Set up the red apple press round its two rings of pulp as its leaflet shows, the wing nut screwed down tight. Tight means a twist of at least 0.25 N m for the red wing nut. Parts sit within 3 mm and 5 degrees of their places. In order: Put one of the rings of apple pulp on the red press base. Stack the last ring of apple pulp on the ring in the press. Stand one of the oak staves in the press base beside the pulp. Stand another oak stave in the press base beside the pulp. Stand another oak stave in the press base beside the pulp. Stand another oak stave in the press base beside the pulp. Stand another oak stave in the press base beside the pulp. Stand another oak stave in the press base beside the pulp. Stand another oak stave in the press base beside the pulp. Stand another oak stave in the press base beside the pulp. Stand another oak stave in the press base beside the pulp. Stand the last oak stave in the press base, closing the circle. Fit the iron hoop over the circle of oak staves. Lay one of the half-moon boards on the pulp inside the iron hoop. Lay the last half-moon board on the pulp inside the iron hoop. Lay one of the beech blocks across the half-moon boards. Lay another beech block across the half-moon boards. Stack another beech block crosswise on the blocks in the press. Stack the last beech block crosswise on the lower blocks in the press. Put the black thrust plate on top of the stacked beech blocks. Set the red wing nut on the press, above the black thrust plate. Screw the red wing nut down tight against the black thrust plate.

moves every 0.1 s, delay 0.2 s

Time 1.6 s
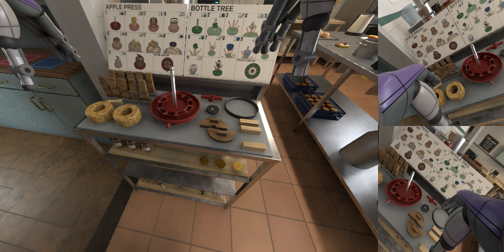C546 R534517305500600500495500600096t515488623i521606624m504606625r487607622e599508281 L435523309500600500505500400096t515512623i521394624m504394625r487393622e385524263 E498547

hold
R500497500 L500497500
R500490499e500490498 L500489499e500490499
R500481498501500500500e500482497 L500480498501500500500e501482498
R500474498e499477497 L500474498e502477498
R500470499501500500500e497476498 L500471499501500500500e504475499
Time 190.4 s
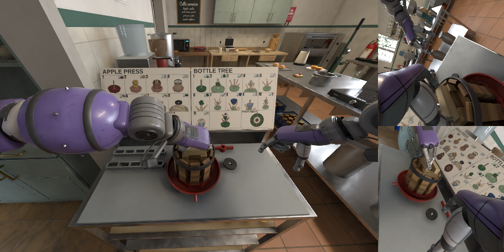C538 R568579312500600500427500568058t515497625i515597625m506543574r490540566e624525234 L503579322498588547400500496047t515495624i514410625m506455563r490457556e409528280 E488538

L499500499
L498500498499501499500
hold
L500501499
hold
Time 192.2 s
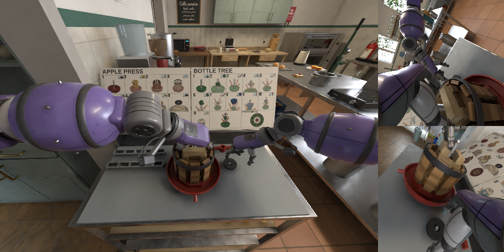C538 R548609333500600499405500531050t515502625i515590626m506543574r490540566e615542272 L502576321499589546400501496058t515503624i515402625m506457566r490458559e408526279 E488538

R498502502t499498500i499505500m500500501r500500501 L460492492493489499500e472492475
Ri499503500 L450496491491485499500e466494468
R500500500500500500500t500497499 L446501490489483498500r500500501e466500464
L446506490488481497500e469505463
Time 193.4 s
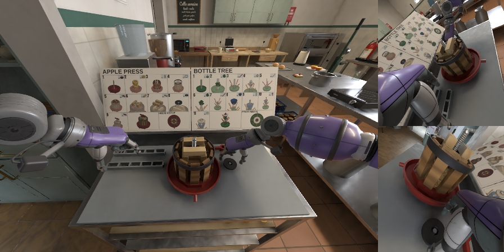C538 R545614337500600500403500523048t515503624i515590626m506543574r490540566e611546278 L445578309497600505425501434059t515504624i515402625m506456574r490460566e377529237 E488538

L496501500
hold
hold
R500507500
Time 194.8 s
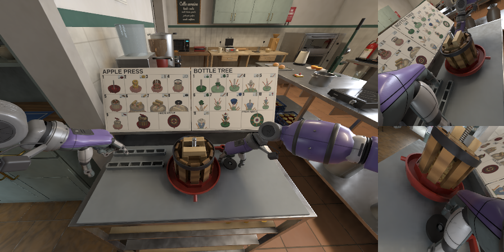C538 R545620337500600500403500523048t515504624i515590626m506543574r490540566e610547279 L438579308500600500432500426059t515504624i515402625m506456574r490460566e376530232 E488538

Rt500503500i501497500
Rt500508500i501492500m500500499r500500499
Rt501515499i502485499m500500497r500500497
Rt501521497i501479497
Rm500500497r500500497
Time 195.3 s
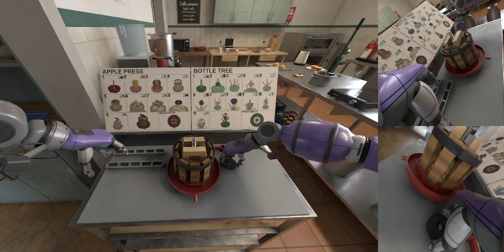C538 R545620337501600500402501522036t515512624i515582625m506543574r490540566e610547279 L438579308500600500432500426059t515504624i515402625m506456574r490460566e376530232 E488538

Rt502523496i502478496m500500497r500500497
Rm500500497
R500499500m500500497r500500497
R500491500t501523496m500500497r500501497
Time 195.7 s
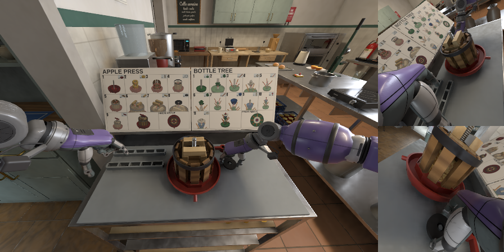C538 R545620337501600500402501522033t515514624i515580625m506544570r490540562e610547279 L438579308500600500432500426059t515504624i515402625m506456574r490460566e376530232 E488538

R500480500
R499471500m500500497r500501497
R496463500
R492456499500499500500
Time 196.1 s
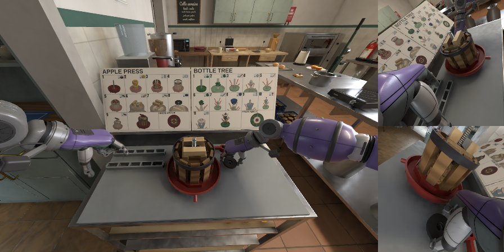C538 R545616337501600500402501522033t515514624i516580625m506544566r490541558e610546278 L438579308500600500432500426059t515504624i515402625m506456574r490460566e376530232 E488538

R486448498m500501498r500501499
R480447496500498500500
R474449495499497500500e493488512
R468453494499497500500e489488517
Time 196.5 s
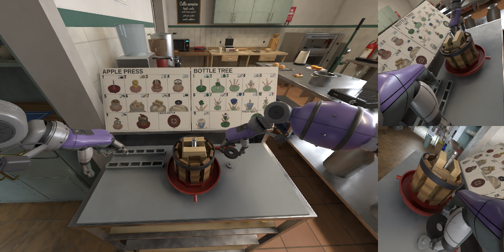C538 R541597336500600501402500521033t515514624i516580625m506544564r490542556e612541278 L438579308500600500432500426059t515504624i515402625m506456574r490460566e376530232 E488538

R463456493500496500500e485489521
R459465491500495500500e480492525
R455470490500493500500e475493528
R453480489500491500500e473495528
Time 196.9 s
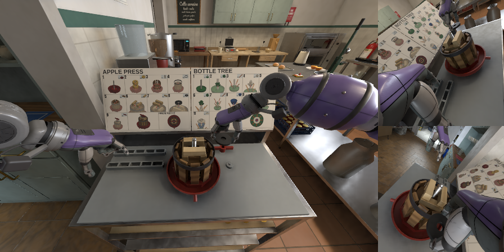C538 R528577334501600500401501517033t515514624i516580625m506545563r490542556e607537285 L438579308500600500432500426059t515504624i515402625m506456574r490460566e376530232 E488538

R456490490500490501500e471497526
R467497492499491501500
R478500495500492501500t503523496r500501500
R489502497500495500500
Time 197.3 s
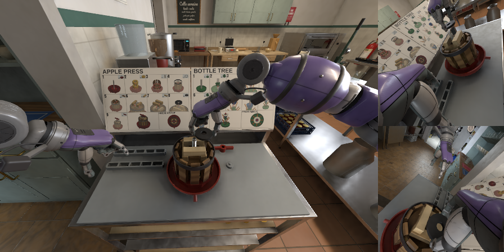C538 R508568329501600500400501504033t515514624i516580625m506545563r490542556e596534296 L438579308500600500432500426059t515504624i515402625m506456574r490460566e376530232 E488538

R496500499500498500500
hold
hold
hold
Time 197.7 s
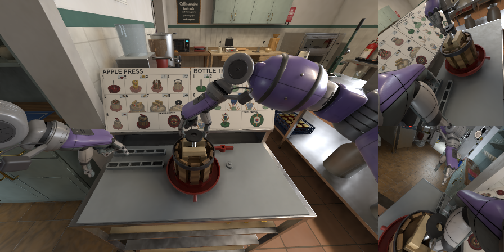C538 R502568327501600500400501496033t516514624i516580625m506545563r490543556e591535300 L438579308500600500432500426059t515504624i515402625m506456574r490460566e376530232 E488538

R501502500
R502504500501500500500
R502508500
R501512500
R500515500
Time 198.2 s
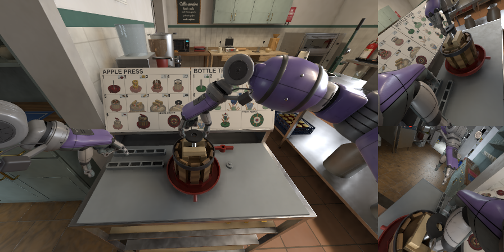C538 R503569327500600501400500496033t516514624i516580625m506545563r490543556e591535299 L438579308500600500432500426059t515504624i515402625m506456574r490460566e376530232 E488538

R500514501
R500512500
R500510500
R500505500
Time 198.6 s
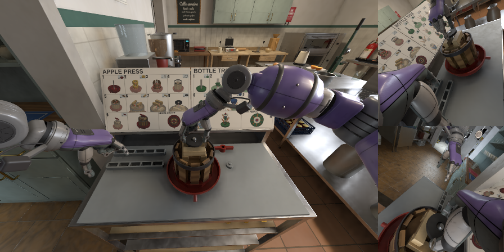C538 R503575328500600501400501496033t516514624i516580625m506545563r490543556e592538299 L438579308500600500432500426059t515504624i515402625m506456574r490460566e376530232 E488538

R500502500
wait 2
Rt501512499i501489499
Rt500499500i500499500
Ri500501500
Rt500499500i500502500
Rt500498500i500502500
R500498500t500498500i500502500
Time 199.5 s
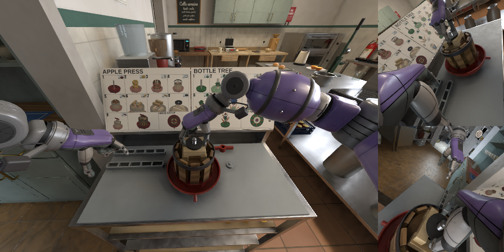C538 R503577328501600501400501496037t516512625i516582625m506545563r490543556e592539299 L438579308500600500432500426059t515504624i515402625m506456574r490460566e376530232 E488538

R500490500t500492500i500507500m500499504r500498504
R500482500i500506500m500498507r500497506
R503483504500499500500m500498508r500497507
R508488510m500500506r500499506
R519496522501497500500t499500500m500501505
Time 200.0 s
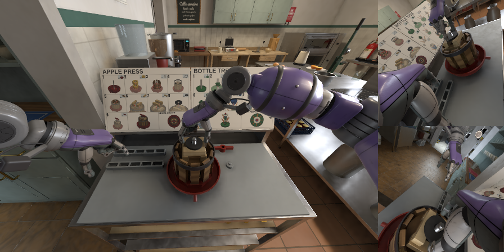C538 R503574328500600501400501496045t516506625i516588625m506543566r490541559e591538299 L438579308500600500432500426059t515504624i515402625m506456574r490460566e376530232 E488538

R530503534502493500500e504500497
R537514538503489501500i499500500r500500501e502504498
R539523538505486501500r500500501e500509500
R540533534506483501500e497513501
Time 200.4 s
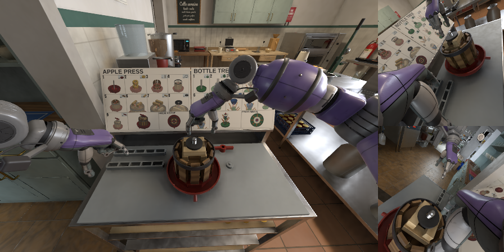C538 R511571337500600503400500490047t515504625i516589625m506543573r490540565e592537299 L438579308500600500432500426059t515504624i515402625m506456574r490460566e376530232 E488538

R537539528506480501500e494515502
R536546523508475502500
R532553516508472503500
R528554513508470504500
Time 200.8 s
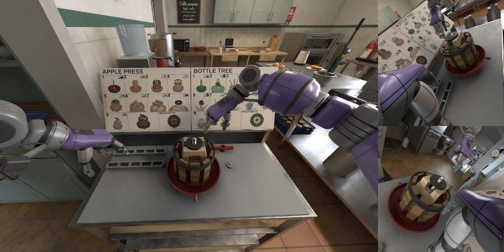C538 R525582350497600509405499470047t515504625i515589625m506544574r490540566e591542299 L438579308500600500432500426059t515504624i515402625m506456574r490460566e376530232 E488538

R522552510507471505500
R514539509505480503500
R508526507503489501500
R504513505502495500500
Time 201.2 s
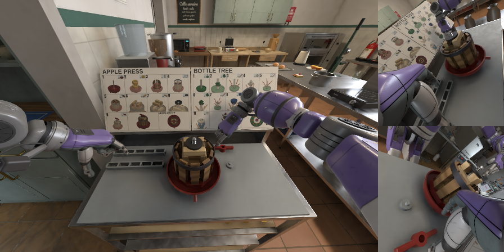C538 R539607358483597516429499430047t515504625i515589625m506544574r490540566e583551302 L438579308500600500432500426059t515504624i515402625m506456574r490460566e376530232 E488538

R501506502
R500501501
hold
hold
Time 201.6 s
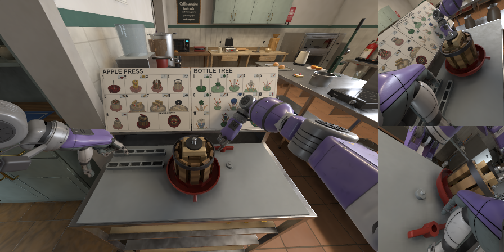C538 R542614360479596517436500423047t515504625i515589625m506544574r490540566e577554304 L438579308500600500432500426059t515504624i515402625m506456574r490460566e376530232 E488538

R500506500500499500500t500504500i500494500
R500513500500498500500t500510500i500489500
R500515500t500511500i500489500
R500511500i500495500
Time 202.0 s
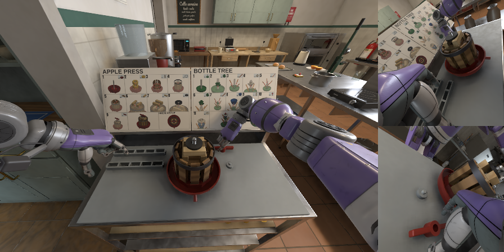C538 R541616360480596516437500422044t515506625i515586625m506544574r490540566e576554305 L438579308500600500432500426059t515504624i515402625m506456574r490460566e376530232 E488538

R500507500t500502500i500497500
Rt500502500
Ri501495500
Rt501508499i501490499m500500498r500500498
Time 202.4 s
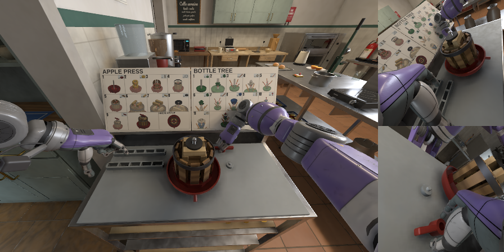C538 R541620360479597516438500422031t515515625i515578625m506544574r490540566e573556305 L438579308500600500432500426059t515504624i515402625m506456574r490460566e376530232 E488538

Rt500503500i500498500m500500501r500499500
Rt500507500i500495500m500500501r500500501
R501501500t500510500i500492500r500500501
R501501500500499499500t500511500i500489500
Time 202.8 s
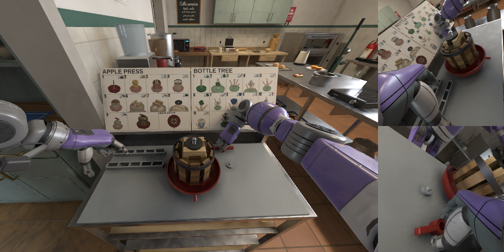C538 R542620360480597516438500422023t515520624i515572625m506543574r490540565e573556305 L438579308500600500432500426059t515504624i515402625m506456574r490460566e376530232 E488538

Rt500503499i500497499
R499500500500500500500t501512496i502487496m500500498r500500498
Rt503523492i504477491m500500497r500500497
R500500500t503528490i504473490
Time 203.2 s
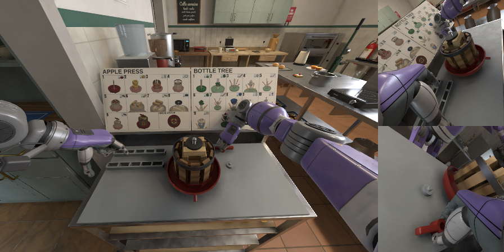C538 R542620360480597516438501421016t515525625i515568626m506544574r490540566e573556305 L438579308500600500432500426059t515504624i515402625m506456574r490460566e376530232 E488538

Rm500500497r500500497
Rt502528490i504473489m500500497r500500497
R500498500m500500497
R500490500m500500497r500500497
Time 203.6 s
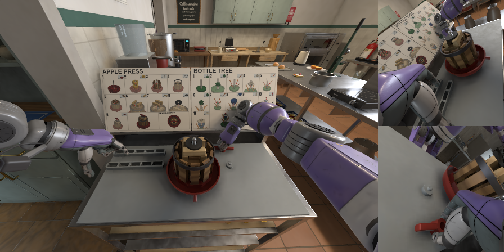C538 R542620360480597516438500421013t516527624i515566625m507544571r490540563e573556305 L438579308500600500432500426059t515504624i515402625m506456574r490460566e376530232 E488538

R499480500e509489500
R495471498i505472489m500500497r500501497e513485499
R490465495
R483458491500499500500m500500497r500501498
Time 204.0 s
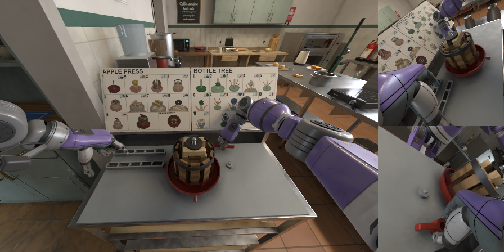C538 R541615360480597516438501421013t516527624i515566625m507544567r490540559e575554305 L438579308500600500432500426059t515504624i515402625m506456574r490460566e376530232 E488538

R477451487
R473449484499499500500
R470449481499498500500m500501498r500501499e506482501
R470453480e503482501
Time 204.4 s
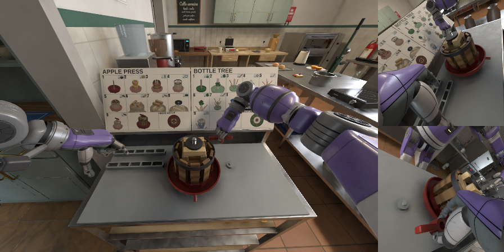C538 R533596356480597516439501421013t515527624i518566625m507544564r490541557e582548303 L438579308500600500432500426059t515504624i515402625m506456574r490460566e376530232 E488538

R469456477499498501500e501485501
R467459473499498501500e499486502
R466465469499497501500
R466471466500497501500
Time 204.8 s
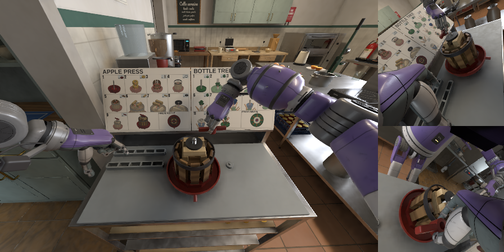C538 R520576346480597515441501419013t515527624i518566625m507545563r490542556e583541304 L438579308500600500432500426059t515504624i515402625m506456574r490460566e376530232 E488538

R468480464500497500500t505527490r500501500
R476489470500497500500
R485496481499498501500
R492499490499499501500
